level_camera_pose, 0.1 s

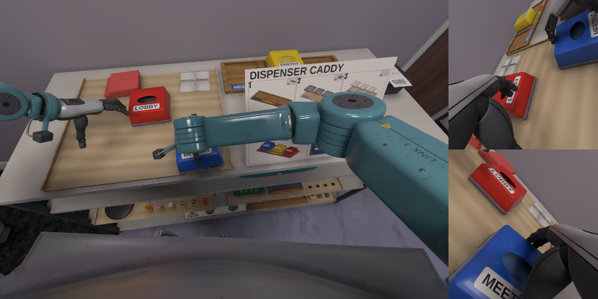R -92 493 319, 3 100 3, -18 -3 98, 96, tips 15 -23 117, 22 114 119, 4 115 121. L -351 442 331, 0 100 0, -58 0 -82, 96, tips 13 27 114, 21 -122 114, 4 -122 115. Base. Camera 566, 0 86 51, 100 0 0
R477623330503600503482497598096t500500500i500500500m500500500 L412611333500600500442500418096t500500500i500500500m500500500 B500500500

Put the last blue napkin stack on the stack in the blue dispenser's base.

R477623330500600503482497598096t499503501i500494502m500494502 Lt502501500
